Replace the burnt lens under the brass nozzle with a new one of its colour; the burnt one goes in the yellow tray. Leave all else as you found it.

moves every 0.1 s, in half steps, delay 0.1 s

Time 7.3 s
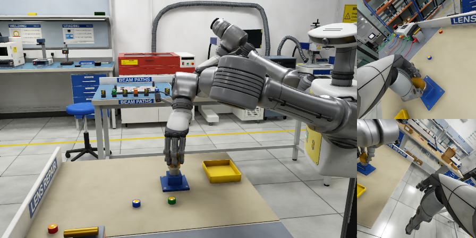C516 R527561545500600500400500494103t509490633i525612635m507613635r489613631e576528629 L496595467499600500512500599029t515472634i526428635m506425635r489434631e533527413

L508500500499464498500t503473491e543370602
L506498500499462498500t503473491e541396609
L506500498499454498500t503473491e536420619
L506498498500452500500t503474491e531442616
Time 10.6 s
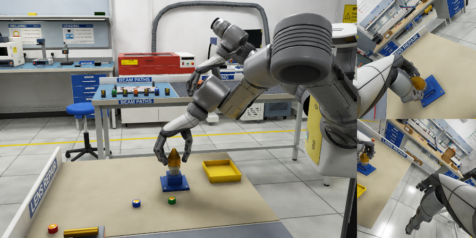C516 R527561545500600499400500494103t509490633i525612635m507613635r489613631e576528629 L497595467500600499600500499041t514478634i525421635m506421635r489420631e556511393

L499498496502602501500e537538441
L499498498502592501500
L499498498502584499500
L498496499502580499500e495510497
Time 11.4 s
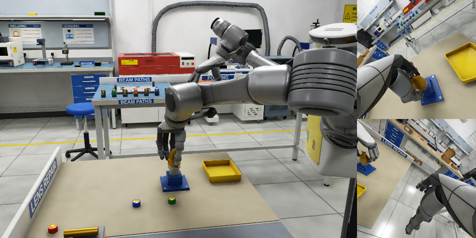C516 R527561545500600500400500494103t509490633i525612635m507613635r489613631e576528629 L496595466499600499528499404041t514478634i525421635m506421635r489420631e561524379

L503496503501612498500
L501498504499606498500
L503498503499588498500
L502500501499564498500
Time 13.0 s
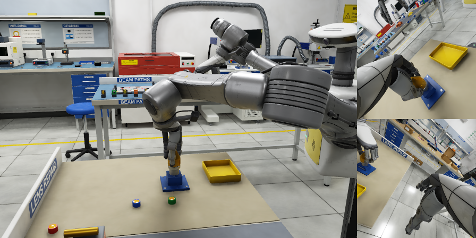C516 R527561545500600500400500494103t509490633i525612635m507613635r489613631e576528629 L496595466501600499497499400030t515472634i525425636m506425635r489431631e553530383

L502498499501408502500t503470489i498521494m500513496r500502500
L502498499501412502500t502471490
L502498499501414502500t502471489
L502498501501414502500t502472490e504496499
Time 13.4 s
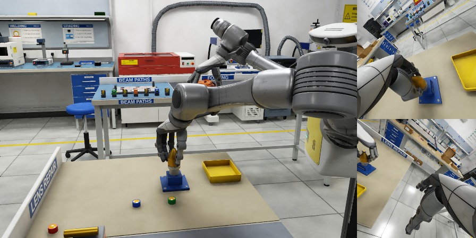C516 R527561545500600500400500494103t509490633i525612635m507613635r489613631e576528629 L497595466501600499552499414029t515471634i526426636m507425635r489432631e563524378

L502498501501406502500t502473490i497519494m499512496
L502498501501396502500t502473491i497518495
L502498501501390502500t502474492m500511497e450484550
L501498502500390500500t502474492
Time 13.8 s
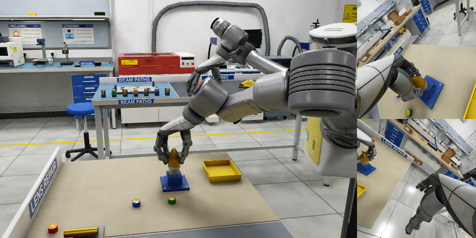C516 R527561545500600500400500494103t509490633i525612635m507613635r489613631e576528629 L497595466500600500593499464029t515471634i527426636m506426635r489433631e561524379

L501498502500388500500t502475492i497517495
L501498502500388500500t502475492i497516496m499510497e433460604
L501498502498388501500t502475492i497515496m499509497
L501498502498390499500t502475492i497514496e450456617
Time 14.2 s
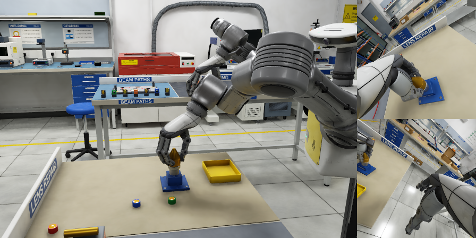C516 R527561545500600500400500494103t509490633i525612635m507613635r489613631e576528629 L497595467500600501587500549030t515473634i526427636m506427636r489433631e549518395

L500498500499388498500t502476493
L500498500499388498500t502476493i498513496m500508498e466476602
R501498498 L500498500499400498500t502475493e475480591
L501498502499414498500t502475492e487476581
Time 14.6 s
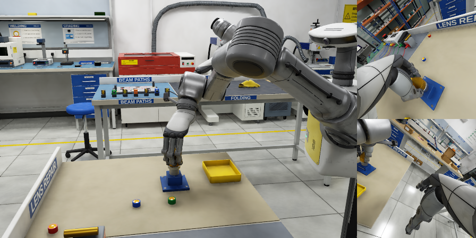C516 R527561545500600500400500494103t509490633i525612635m507613635r489613631e576528629 L496595467499600500528500596030t515473634i525427635m506427636r489433631e541511415

L502500501499424498500t502475492e500458592
L502500501499430498500t502475492e522432621
L500498500501436498500t503473492i498514496m500508497e531432633
L500496500502458499500t503472491i498515496m500509497e522460594
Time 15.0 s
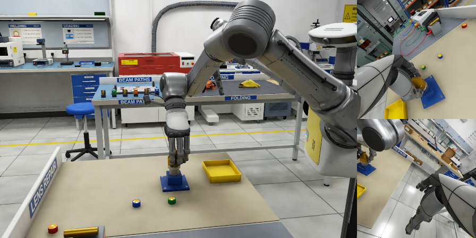C516 R527561545500600500400500494103t509490633i525612635m507613635r489613631e576528629 L497595467500600499476501597030t515473634i525427635m506427636r489433631e541502434

L500498500501482502500t503471491i498516495
Lt503473491m500510496
Lt502473491
Lt502477493i498513496m500508497
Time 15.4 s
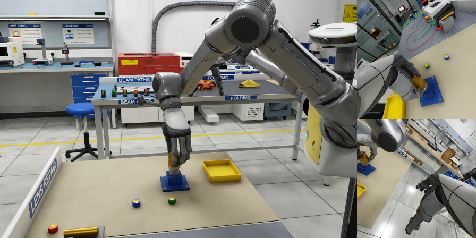C516 R527561545500600500400500494103t509490633i525612635m507613635r489613631e576528629 L496595467500600500463500593030t515473634i526427635m506427636r489433631e545496446

L500498500500504500500t501490498i499505499m500503499
L500498500502508499500t500501500i500499500m500500501
L500498500502520499500m500499500r500499500
L502498499500532500500t500501500r500498500
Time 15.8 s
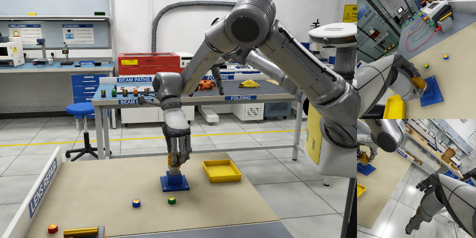C516 R527561545500600499400500494103t509490633i525612635m507613635r489613631e576528629 L496595467500600500466500594033t515474634i525425636m506425636r489433631e545496446

L502498499500550500500i500500499m500499500
L504498499500568500500t500502500i500498500m500498500r500497500
L504500499500588500500t499505500i500494500m500495500r500493500
L506500500500602500500i500496500m500496499r500491500e504518394
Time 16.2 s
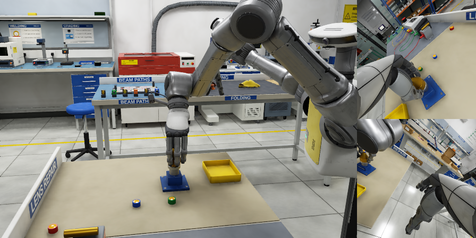C516 R527561545500600499400500494103t509490633i525612635m507613635r489613631e576528629 L496595467501600499505501600036t514476634i526424635m506423636r489430631e547493442

L504498501502608501500t500502500m500498499r500492500e493554350
L501500498504610501500i499500500
L503500495502610501500t500499500e521556360
L506498498502612501500t500499500e530566362
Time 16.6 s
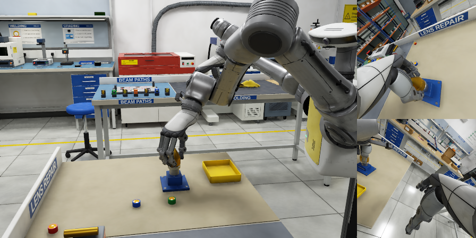C516 R527561545500600499400500494103t509490633i525612635m507613635r489613631e576528629 L496595467501600499573500568042t514479634i525420635m506420635r489421631e549499417

L504498499502610501500i500501500
L503498495502612501500
L503500495502610499500
L501498496502610499500
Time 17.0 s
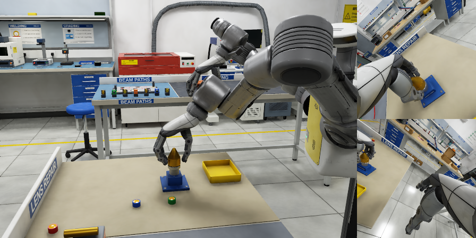C516 R527561545500600499400500494103t509490633i525612635m507613635r489613631e576528629 L497595467500600499600500497041t514478634i525421635m506420635r489420631e556511392

L499498498502602501500
L501498498502592501500
L499498498502584499500e506506492
L498496499502580499500e491518497
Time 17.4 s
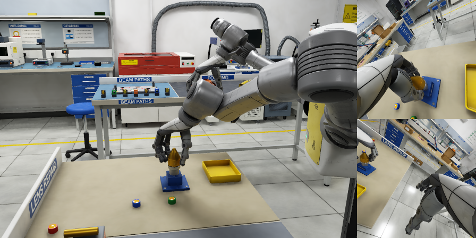C516 R527561545500600500400500494103t509490633i525612635m507613635r489613631e576528629 L497595466500600499579499439041t514478634i525421635m506420635r489420631e564517380

L498496499502578499500e475540495
L499498498500584500500e461558497
L502498499500596500500
L502498501501606498500
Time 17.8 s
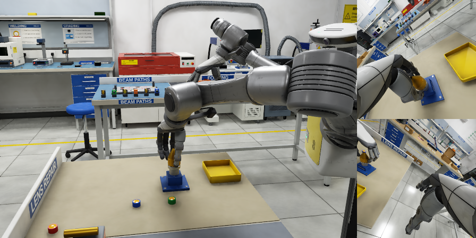C516 R527561545500600500400500494103t509490633i525612635m507613635r489613631e576528629 L496595466499600499534499406041t514478634i525421635m506420635r489420631e561524379

L503496503501612498500
L501498504499604498500
L501498502499586498500
L502500501498560499500
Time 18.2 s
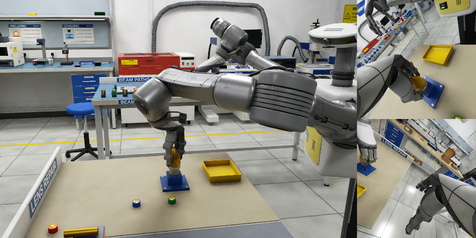C516 R527561545500600500400500494103t509490633i525612635m507613635r489613631e576528629 L496595466499600501455501411041t514478634i525421635m506420635r489420631e548532387

L504500501498532499500
hold
L502498499
hold
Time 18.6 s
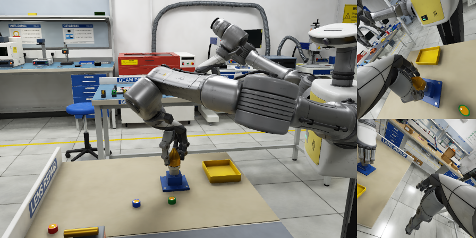C516 R527561545500600500400500494103t509490633i525612635m507613635r489613631e576528629 L497595466500600501437501422041t514478634i525421635m506420635r489420631e542535392

hold
L502498499500496500500t500499500i500501500m501501500r500501500
L502498499500490500500t501496500i500505500m501504500r500505500
L502498499500478500500t501492500i500508500m500508500r500508500e510492491
L502498501500464500500t501491500i500505500r500505500
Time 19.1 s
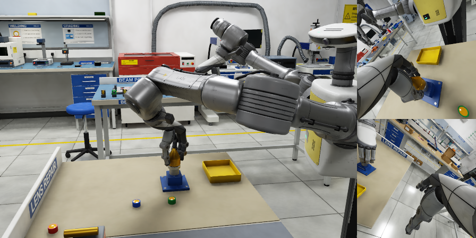C516 R527561545500600500400500494103t509490633i525612635m507613635r489613631e576528629 L496595466500600500441501419036t514476634i525424636m507423635r489423631e543535391

L502498499501446502500t500499500i500499500m499500500r500505500
L502498499501428502500t501490497i499507498m500503498
L504498499500410500500t502477493i498514496m500506497r500503500e558472456
L504498499500398500500t503469489i498521494m500510497
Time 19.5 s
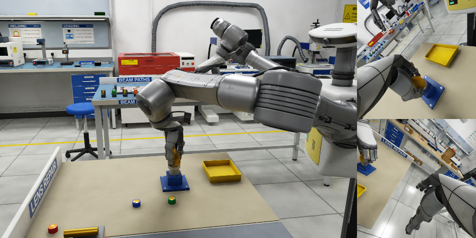C516 R527561545500600500400500494103t509490633i525612635m507613635r489613631e576528629 L496595466500600500472500404032t515473634i525424636m506424635r489429631e549532385

L502496499501400502500t502471490m500510497e557464468
L502496499501408502500t502471490i497521494m500511497r500501500
L502496501501414502500t502471490e532474488
L502498501501414502500t502471490
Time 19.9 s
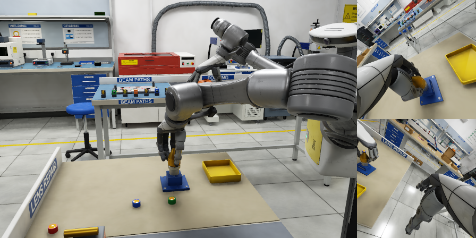C516 R527561545500600500400500494103t509490633i525612635m507613635r489613631e576528629 L497595466501600499545499411029t515471634i526425636m507425635r489431631e561525378

L502496501501414502500t502471490
L502498501501406502500t502471490m500510497
L502498501501396502500t502472490
L501498502501390502500t502472490i498519494m500509497e450482550
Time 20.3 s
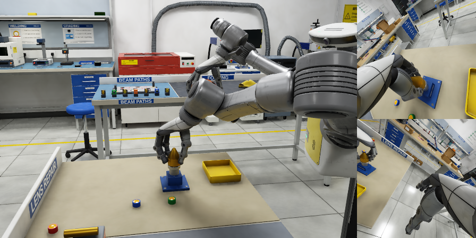C516 R527561545500600500400500494103t509490633i525612635m507613635r489613631e576528629 L497595466501600500589499455029t515471634i525425636m507425635r489431631e563524378

L501498502501388502500t502473490
L501496502498388501500t502473491
L500498500498388499500t502473491e433460604
L498496501498388499500t502472491
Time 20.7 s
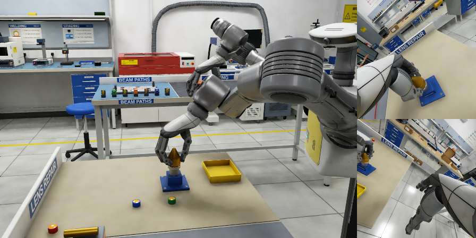C516 R527561545500600500400500494103t509490633i525612635m507613635r489613631e576528629 L497595467500600501598500522029t515471634i526426635m507425635r489431631e552520390

L500496500498390501500t502472490i497517495e453456614
L500498500498388501500t502472490
L500496500499388498500t502472490e466476602
L500498500499400498500t502471490i497516495m500507497e474480589
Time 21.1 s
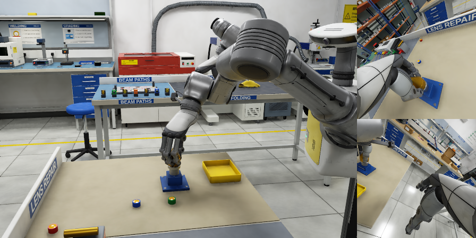C516 R527561545500600500400500494103t509490633i525612635m507613635r489613631e576528629 L497595467499600500546500589030t515472634i526427635m507426635r489431631e542512411

L500498500499414498500t502471490e486476579
L502498499499424498500t502471490e503454593
L502498499499430498500t502470490i498517495m500507498e524430622
L502498499500436500500t502470490e531430633
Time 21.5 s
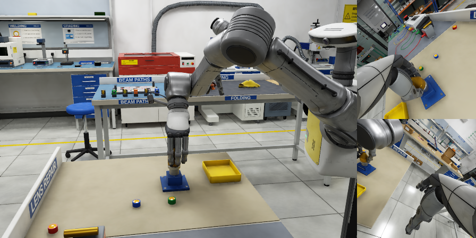C516 R527561545500600500400500494103t509490633i525612635m507613635r489613631e576528629 L496595467500600500488500599030t515472634i525427635m507426635r489431631e540506427

L502496499501456502500t502470490e522460596
Lt502470490
Lt502472490m500509497
Lt502472490m500508497
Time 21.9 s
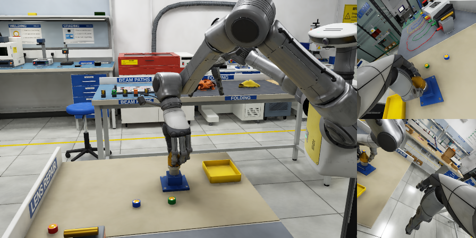C516 R527561545500600499400500494103t509490633i525612635m507613635r489613631e576528629 L496595467500600500463500593030t515472634i526426636m507426635r489431631e545496445

Lt501476493i498515496m500507498
L502498499500502500500t500490498i499506499m500503499
L502498499502508499500t500501500i500499500m500499500
L502498499502520499500r500499500
L502498499500532500500m500499500r500498500
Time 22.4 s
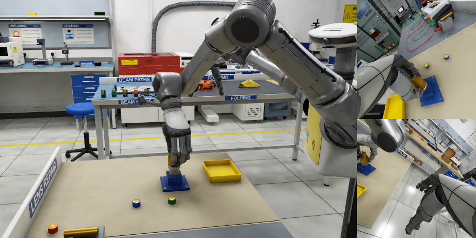C516 R527561545500600499400500494103t509490633i525612635m507613635r489613631e576528629 L496595467500600500466500594032t515473634i526425636m507425635r489431631e545496445

L502498499500550500500t500500499i500499500m500499500
L502498499500568500500t500502500i500498500m500498500r500497500e516484476
L504498499500586500500t499505500i500495500m500495500r500494500e518488449
L506498498500600500500i499497500r500491500e504520394
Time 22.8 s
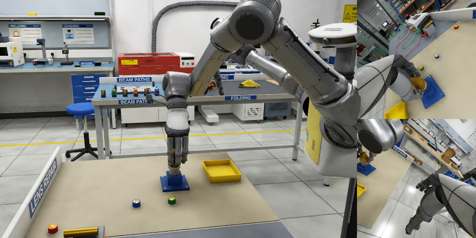C516 R527561545500600499400500494103t509490633i525612635m507613635r489613631e576528629 L496595467501600500498500600035t514475634i526423636m507423635r489429631e547493442

L504500499502608501500t500502500m500498500e493554350
L501500496502610501500m500501500
L501500498502612501500e519554363
L504498499502610501500e528566362
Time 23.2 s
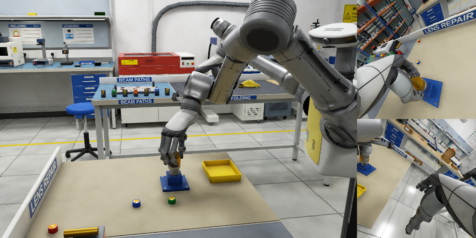C516 R527561545500600499400500494103t509490633i525612635m507613635r489613631e576528629 L496595467501600499566500575042t514478634i525420636m507420635r489420631e549499417

L503498497502610501500
L503498495502610501500
L503500497502612499500
L501498498502610499500
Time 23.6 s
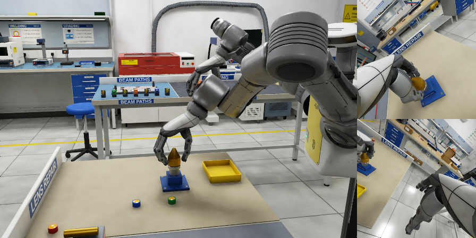C516 R527561545500600499400500494103t509490633i525612635m507613635r489613631e576528629 L497595467500600499600500507041t514478634i525420636m507421635r489420631e556511392

L499496498502602501500
L499498498502590501500
L499498496502584499500e508506491
L497498497502580499500e493518496
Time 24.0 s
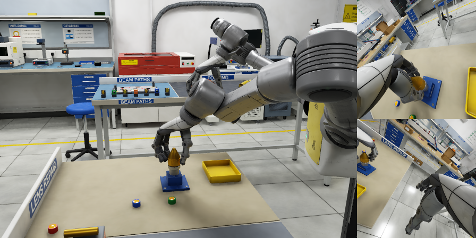C516 R527561545500600500400500494103t509490633i525612635m507613635r489613631e576528629 L497595466500600499584499445041t514478634i525420636m507421635r489420631e564517381

L498496501502578499500e475540495
L500498500500582500500e460558497
L502498499500596500500e445562510
L502498501501606498500
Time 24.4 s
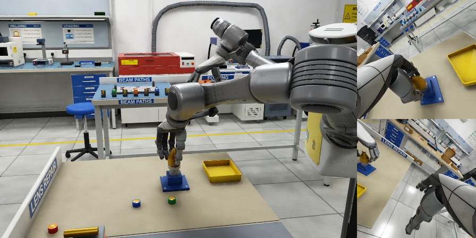C516 R527561545500600500400500494103t509490633i525612635m507613635r489613631e576528629 L496595466499600499534499406041t514478634i525420636m507421635r489420631e561524379

L503496503501612498500
L501498504499606498500
L501498502499588498500e435524561
L502498501498560499500
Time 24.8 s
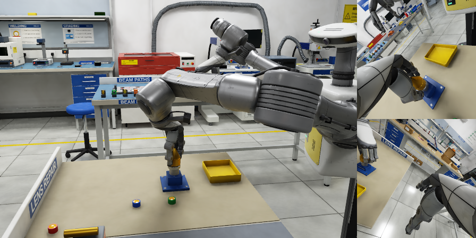C516 R527561545500600500400500494103t509490633i525612635m507613635r489613631e576528629 L496595466499600501470500405041t514478634i525420636m507421635r489420631e548533386

L504498501498530499500
hold
hold
hold
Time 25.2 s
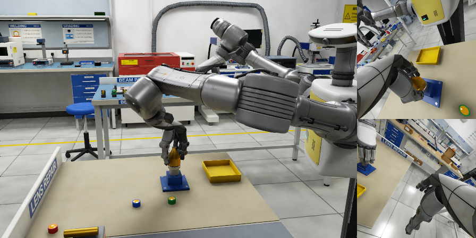C516 R527561545500600500400500494103t509490633i525612635m507613635r489613631e576528629 L497595466500600501438501422041t514478634i525420636m507421635r489420631e543535392

hold
L500498500500496500500i500502500m500501500r500501500
L502498499500490500500t501496501i500506500m500505500r500505500
L502498499500478500500t501493501i500506500m500508500r500508500
L504498499500466500500t502490501i500507500m500505500r500505500
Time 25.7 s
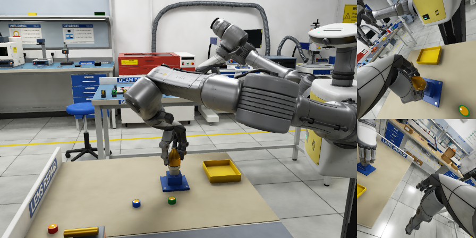C516 R527561545500600500400500494103t509490633i525612635m507613635r489613631e576528629 L496595466500600501440501420039t514477634i525423636m507422635r489422631e543535392

L502498499500446500500t501495500i500501500m500500499r500505500e531486470
L502498499500428500500t501489497i499509498m500505498r500505500
L502500499499410502500t502478492i498515495m500508497
L502500499499398502500t503471490i498519494m500511497e564468456
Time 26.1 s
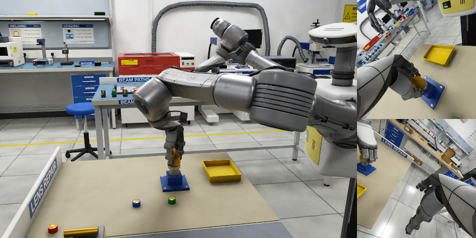C516 R527561545500600500400500494103t509490633i525612635m507613635r489613631e576528629 L496595466501600500472500404032t515473635i525425636m507424635r489429632e549532385

L502498499501400502500t503471490i498520494
L502498499502408501500t503470490m499511497e548464479
L502498499502412501500t503470489i497520494
L504498501501414502500t503470489
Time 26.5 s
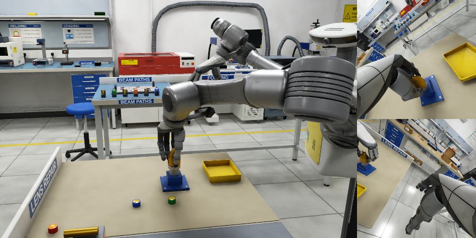C516 R527561545500600500400500494103t509490633i525612635m507613635r489613631e576528629 L496595466501600499538499408029t515471634i526426636m507425635r489432631e561525378

L502498501501414502500t502472490i497519494m500510497
L502498501501408502500t502473491
L502498501501396502500t502474491i497518495m500509497
L501498504501390502500t502475491e449482553
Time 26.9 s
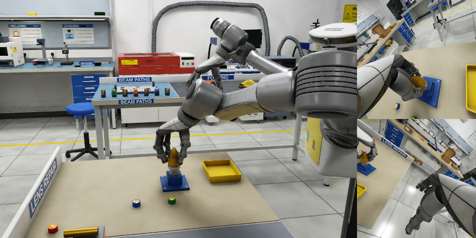C516 R527561545500600500400500494103t509490633i525612635m507613635r489613631e576528629 L497595466501600500585499447029t515471634i526426636m507425635r489432631e563524377

L501498504500388500500t502475492
L499496502500388500500t502475492i497517495e433462591
L501498502498388501500t502474491m500508497
L501498502498388501500t502474491e439462610
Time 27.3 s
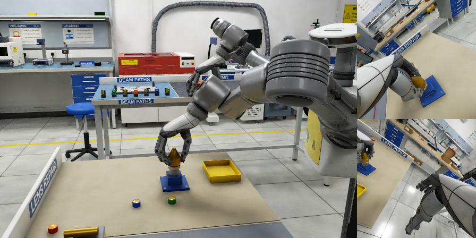C516 R527561545500600500400500494103t509490633i525612635m507613635r489613631e576528629 L497595467500600501598499522030t515472634i526426636m506426635r489432631e552520390

L501498502498388499500t502473492m500507498e451454617
L501496502499388498500t502472491
L501496502499390498500t503471490e463478601
L500498500499400498500t502472490e474482587
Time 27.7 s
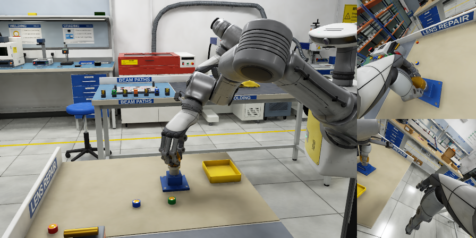C516 R527561545500600500400500494103t509490633i525612635m507613635r489613631e576528629 L497595467499600501554500584030t515473634i525427635m506426635r489432631e542512411

L500498500499414498500t502472491e487474581
L502500501499424498500t502472491e503456595
L502500501499430498500t502472491e522430623
L500498500499436498500t502472491e531432633
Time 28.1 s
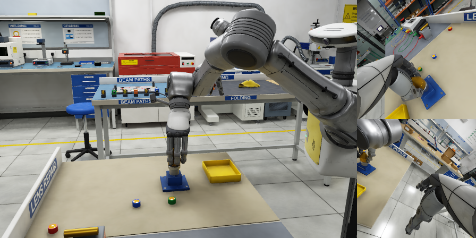C516 R527561545500600500400500494103t509490633i525612635m507613635r489613631e576528629 L497595467500600500494500600030t515472634i525427635m506426635r489432631e540506428

L500496500500458500500t502472491e522460596
L500496500501482502500t502473491
Lt502473491m500508497
Lt501479494i498514496m500507498
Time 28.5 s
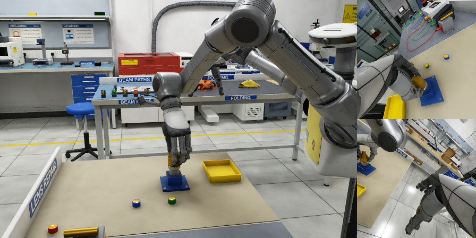C516 R527561546500600499400500494103t509490633i525612635m507613635r489613631e576528629 L496595467500600499464501593030t515472634i525426636m506426635r489432631e545496446

Lt501483495i498511497m500505498
L500498500500504500500t500493498i499505499m500502499
L502498499502508499500t500500499i501500500m500500501
L502498499502518499500t500501500i501500500m500499500r500499500
